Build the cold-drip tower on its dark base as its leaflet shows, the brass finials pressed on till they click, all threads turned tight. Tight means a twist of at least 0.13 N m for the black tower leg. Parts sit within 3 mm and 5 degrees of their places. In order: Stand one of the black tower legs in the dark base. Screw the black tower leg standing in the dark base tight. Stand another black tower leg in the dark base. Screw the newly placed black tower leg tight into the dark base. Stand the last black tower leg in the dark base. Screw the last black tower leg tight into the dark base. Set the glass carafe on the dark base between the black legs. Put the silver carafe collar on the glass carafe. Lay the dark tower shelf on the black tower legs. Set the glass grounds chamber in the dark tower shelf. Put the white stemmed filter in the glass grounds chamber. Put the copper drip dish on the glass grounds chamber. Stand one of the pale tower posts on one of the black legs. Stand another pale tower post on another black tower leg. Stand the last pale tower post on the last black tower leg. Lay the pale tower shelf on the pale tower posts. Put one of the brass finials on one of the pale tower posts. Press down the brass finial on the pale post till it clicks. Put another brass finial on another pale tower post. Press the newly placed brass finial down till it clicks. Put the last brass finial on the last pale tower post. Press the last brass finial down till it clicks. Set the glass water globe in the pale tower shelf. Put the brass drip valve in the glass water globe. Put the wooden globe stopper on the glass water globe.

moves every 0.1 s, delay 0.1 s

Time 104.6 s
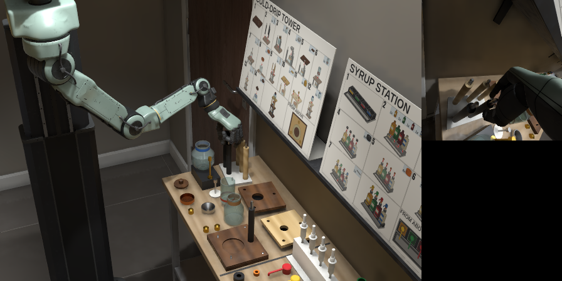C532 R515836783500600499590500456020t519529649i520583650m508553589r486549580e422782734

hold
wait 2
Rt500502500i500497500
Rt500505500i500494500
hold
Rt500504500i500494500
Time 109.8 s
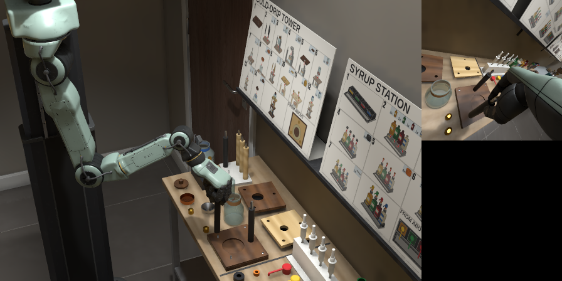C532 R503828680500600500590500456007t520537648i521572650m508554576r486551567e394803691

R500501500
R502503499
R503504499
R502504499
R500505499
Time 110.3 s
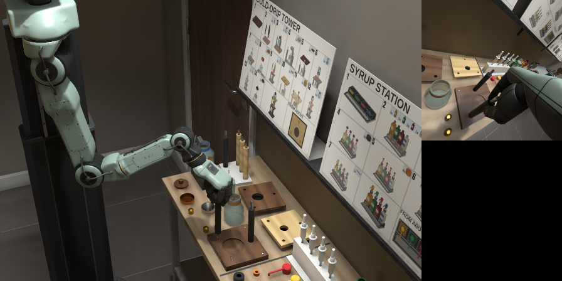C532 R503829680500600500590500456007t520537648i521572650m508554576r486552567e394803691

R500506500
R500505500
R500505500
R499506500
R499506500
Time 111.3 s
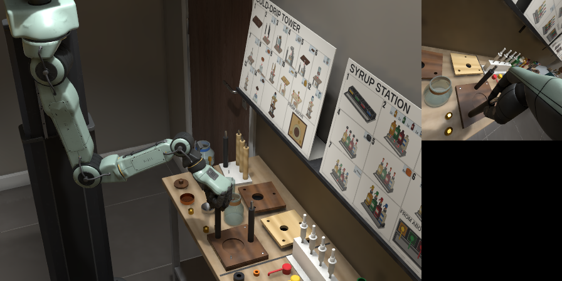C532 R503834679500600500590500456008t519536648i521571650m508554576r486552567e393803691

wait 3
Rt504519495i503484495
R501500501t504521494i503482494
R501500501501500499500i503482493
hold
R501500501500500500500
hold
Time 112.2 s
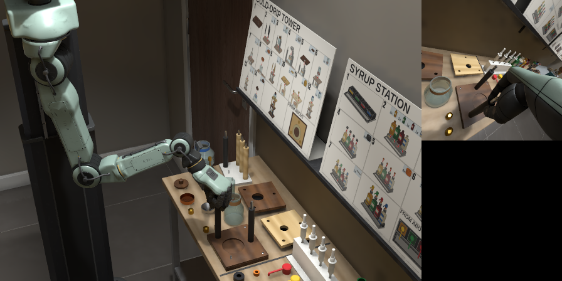C532 R503834679500600500590500456007t519536649i521571650m508554576r486552567e392803691

Rt502515496i502486495m500500501r500500501
Rt500501499i500499499m500500502r500499502
Rt500495500i501505500m500500503r500499503
Rt496496500i504504500m500500503r500499503
Rt491500500i510500500m500500503
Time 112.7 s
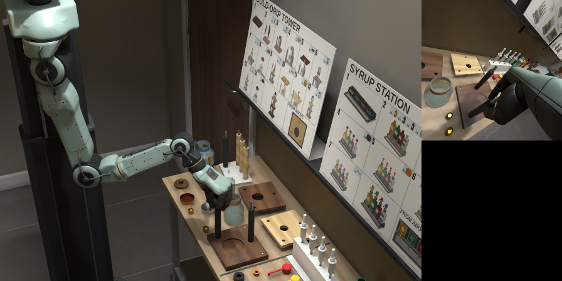C532 R503834679500600500590500456011t519533648i522574650m508554578r486551569e392803691

Rt486505500i513495500r500500502
Rt487508500i512492500m500500502r500500502
Rt494509500i505492500m500500502
Rt504512500i497489498
Rt511515498i492485495m500500502r500500501
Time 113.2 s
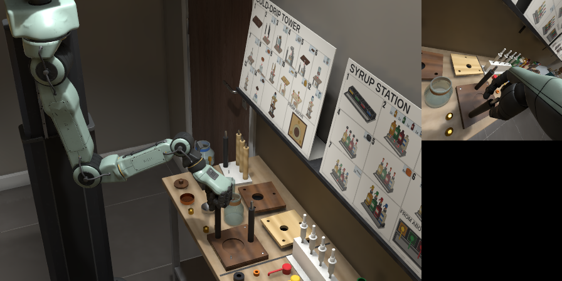C532 R503834679500600500590500456001t504540649i537567650m508554581r486550572e392803691

Rt515511499i493488496
Ri495490497
Rt515510498i496490496
Ri495490495r500500501
Rt514512496
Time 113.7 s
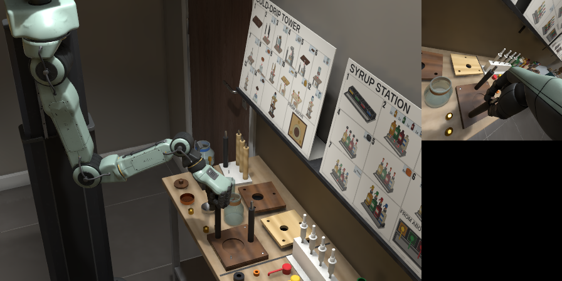C532 R503833679500600500590500456001t508540649i532565650m508554583r486550573e392803691

Rt514514496i494489494
R500500500t514515495i495488494
Rt514516495i496487494m500500501
Ri497486495
Rt504501499i496501500
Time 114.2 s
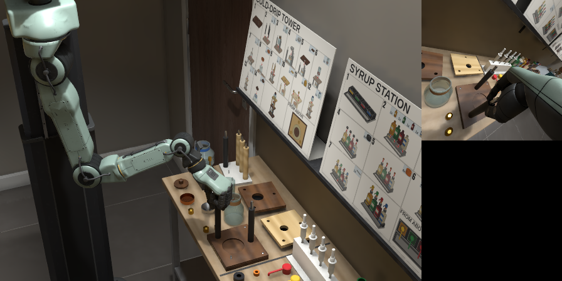C532 R503834679500600500590500456007t516536649i524570650m508554583r486551574e392803691

Rt502499499i498504500
Rt500497499i500505500
Rt498498500i502504500
Rt493500500i507501500
Rt487504500i512496500
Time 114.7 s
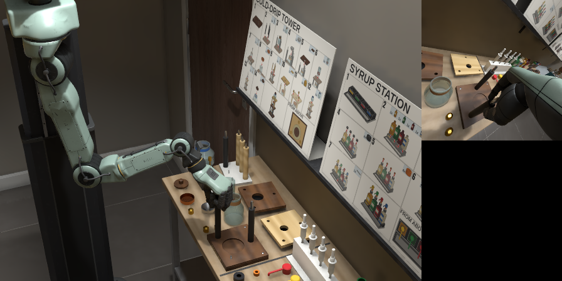C532 R503834679500600500590500456013t518532649i522575650m508554584r486551574e392803691

Rt486508500i513493500
Rt491509500i509492500
Rt501510499i501490498
Rt509513499i494486496
Rt513515498i492484495
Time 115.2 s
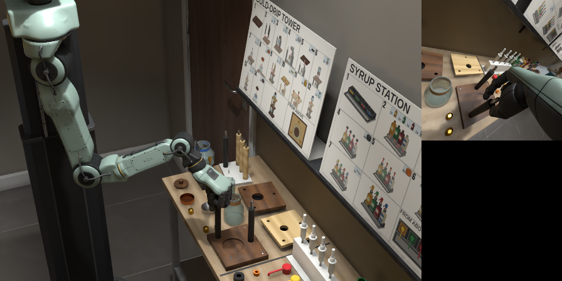C532 R503834679500600500590500456000t504542649i536565649m508554584r486551574e392803691

Rt514509499i494490496
Rt515509499
Rt514509498i495491495
Rt514511497i495490495
Rt514513496i494489495
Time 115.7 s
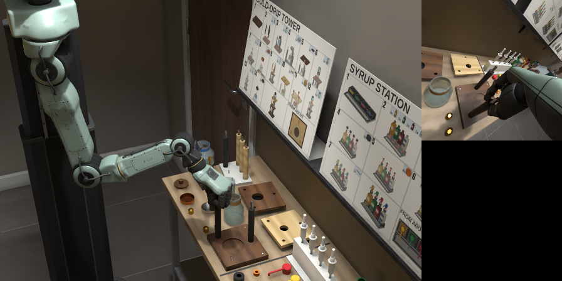C532 R503834679500600500590500456001t509540649i532566650m508554584r486551574e392803691

Rt514514495i494488494
Rt514515495i495487494
Rt513517495
Ri499486495
Rt504500499i498502500
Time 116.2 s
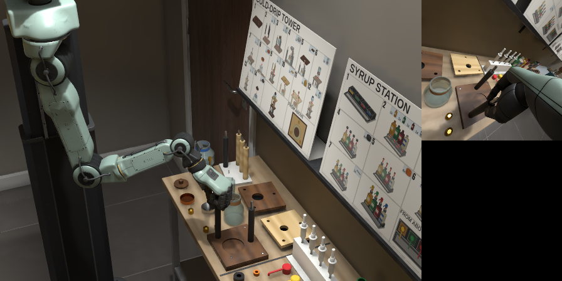C532 R503834679500600500590500456007t517536649i523570650m508554584r486551574e392803691

Rt502497499i499505500
Rt500496499i500505500
Rt495499500i504503500
Rt489502500i510499500
Rt486507500i514494500
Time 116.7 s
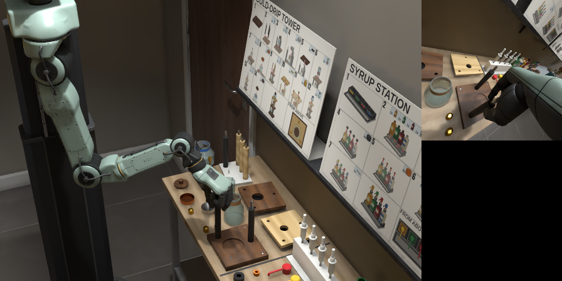C532 R503834679500600500590500456014t516532649i524575650m508554584r486551574e392803691

Rt488508500i511492500
Rt497510500i504491499
Rt506512499i496488497
Rt512515498i492485495
Rt515510499i494489496
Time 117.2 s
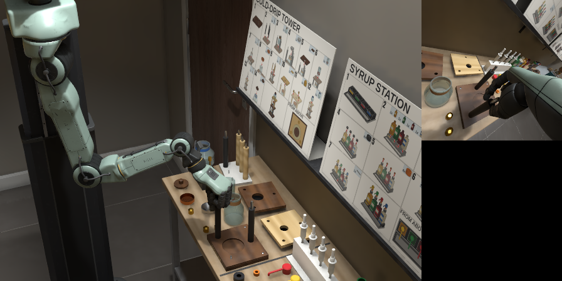C532 R503834679500600500590500456000t505542649i535564649m508554584r486551574e392803691

hold
Ri495490496
Rt514511497i494490495
Rt514512496i493490494
Rt515514495i494489494
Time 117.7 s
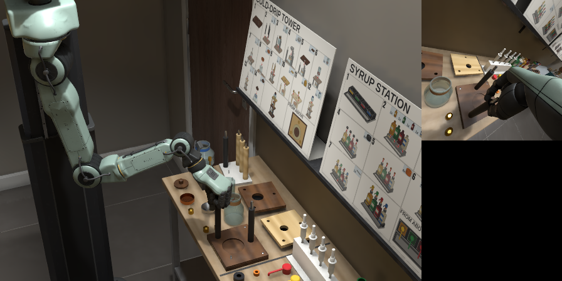C532 R503833679500600500590500456001t508540649i532565650m508554584r486551574e392803691

Rt514515495i495488494
Ri497487495
Rt511517495i498486495
Rt504500499i497501500
Rt502498499i498504500
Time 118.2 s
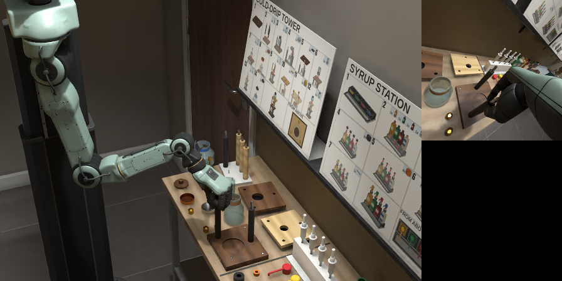C532 R503834679500600500590500456008t518536649i522571650m508554584r486551574e392803691

Rt501496500i500505500
Rt497498500i503504500
Rt492501500i509500500
Rt487505500i513496500
Rt487508500i513492500
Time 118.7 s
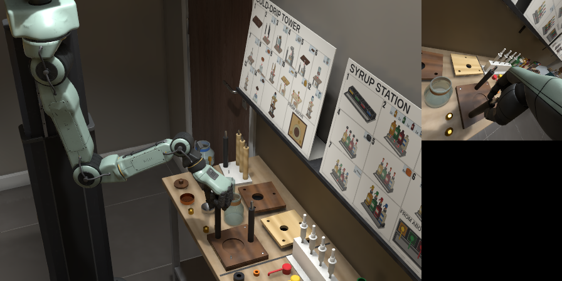C532 R503834679500600500590500456013t514533649i527575650m508554584r486551574e392803691

Rt493509500i507492500
Rt502511499i498489498
Rt510514498i492486495
Rt513515498i492485495
Rt514510499i495490496
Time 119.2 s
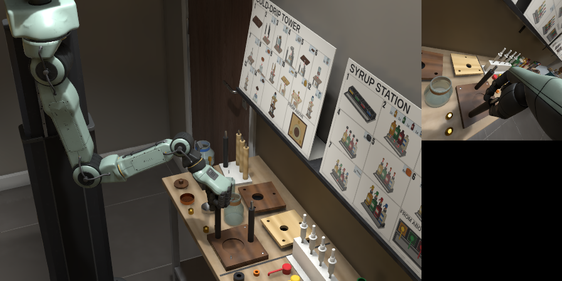C532 R503834679500600500590500456000t505542649i533564649m508554584r486551574e392803691

hold
Rt514510497i495490495
Rt514511497i494490495
Rt515512496i494489494
Rt514514495i495488494
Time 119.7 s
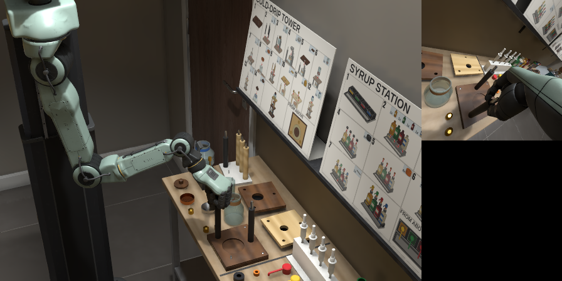C532 R503834679500600500590500456003t510539649i530567650m508554584r486551574e392803691

Rt513516495i496487494
Rt512517495i497486495
Rt511518495
Rt503499499i498503500
Rt501496499i499505500
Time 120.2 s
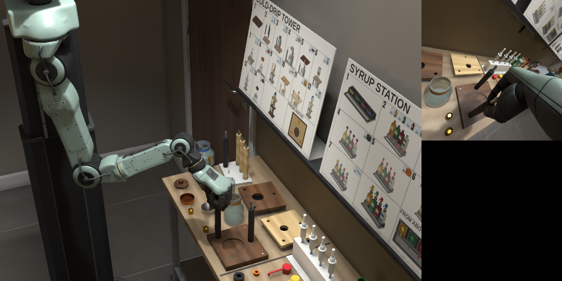C532 R503834679500600500590500456008t519536649i522571650m508554584r486551574e392803691

Rt499497499i501505499
Rt494499500i506502500
Rt488503500i511498500
Rt485507500i513493500
Rt489509500i509492500
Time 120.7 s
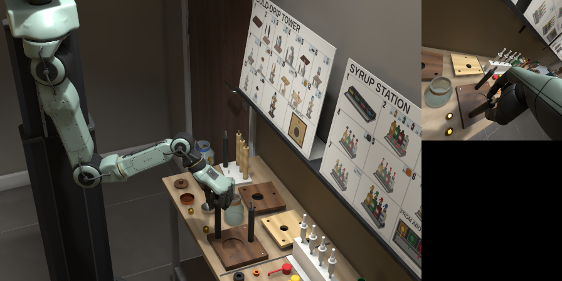C532 R503834679500600500590500456011t511534649i530574650m508554584r486551574e392803691

Rt498510500i502491499
Rt508513499i495487497
Rt513515498i492485495
Rt515510499i494490496
hold
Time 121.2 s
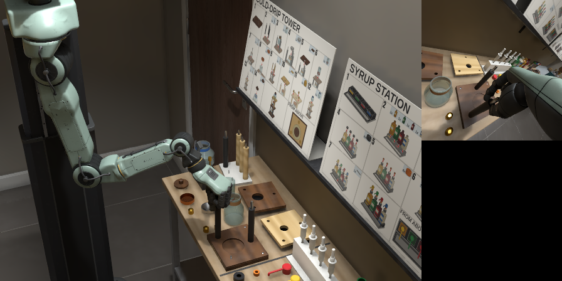C532 R503834679500600500590500456000t505543649i533564650m508554584r486551574e392803691

Rt514509498i496490496
Rt514511497i496490495
Rt514512496i495489494
Rt514514495i494488494
Rt514515495
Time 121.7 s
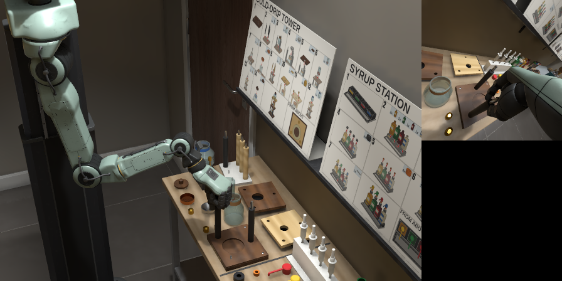C532 R503834679500600500590500456004t511538649i530568650m508554584r486551574e392803691

Rt513516495i496486495
Ri498486495
Rt505500500i497502500
Rt503497500i499505500
Rt501496500i500505500
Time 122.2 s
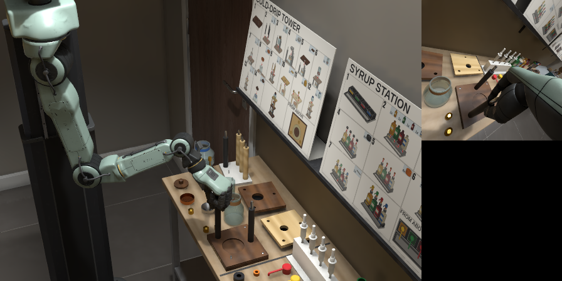C532 R503834679500600500590500456009t518535649i522572650m508554584r486551574e392803691

Rt498498500i504503500
Rt491502500i509499500
Rt486506500i513495500
Rt487508499i512492499
Rt494509499i505492499
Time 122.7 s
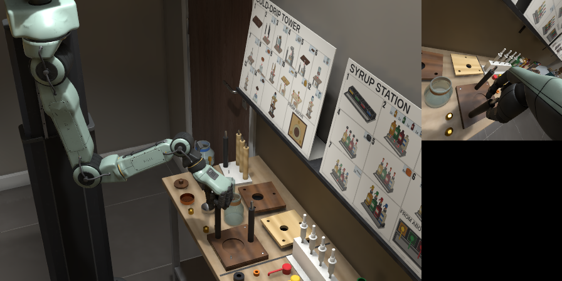C532 R503834679500600500590500456009t508535649i533572650m508554584r486551574e392803691

Rt505512499i498489498
Rt512514499i493485496
Rt515510499i494488496
Ri494490496
Rt514510498
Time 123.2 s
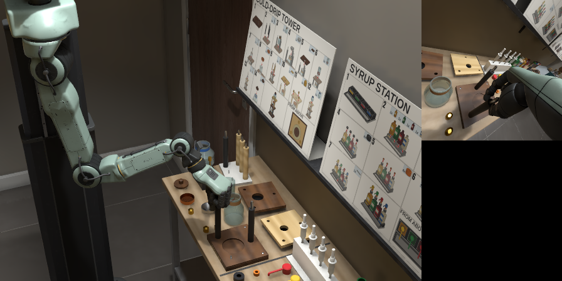C532 R503833679500600500590500456000t507542649i534564650m508554584r486551574e392803691

Ri494490495
Rt514513497i494490495
Rt514514496i494489494
Rt514515495i495488494
Rt513516494i496486494
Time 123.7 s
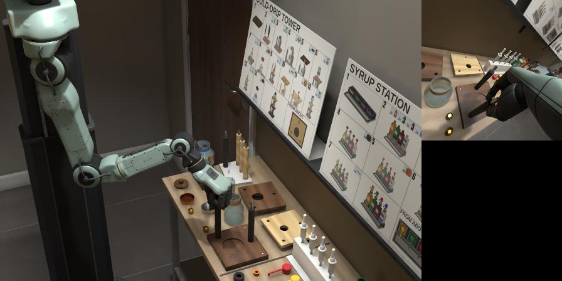C532 R503834679500600500590500456005t512537649i527569650m508554584r486551574e392803691

Rt512517494
Rt504501499i497501500
Rt502499499i499504500
Rt501497500i500506500
Rt498498500i502504500
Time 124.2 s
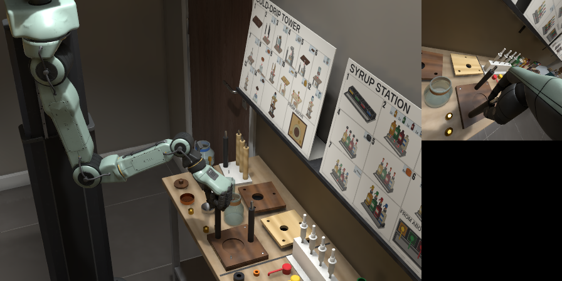C532 R503834679500600500590500456011t519534649i521573650m508554584r486551574e392803691

Rt493500500i507501500
Rt487504500i512496500
Rt486508500i513493500
Rt491509500i509492500
Rt501511499i501490498
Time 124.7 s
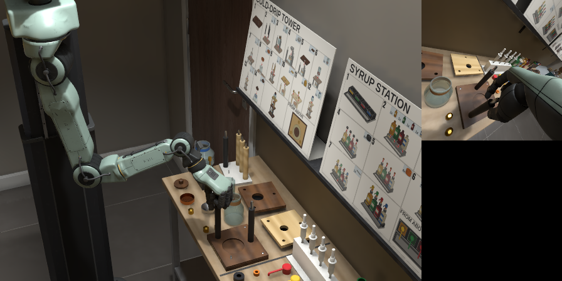C532 R503834679500600500590500456006t505537649i535571650m508554584r486551574e392803691

Rt509513498i494486496
Rt513515498i492484495
Rt514509499i494490497
Rt515509499
Rt514509498i495491495
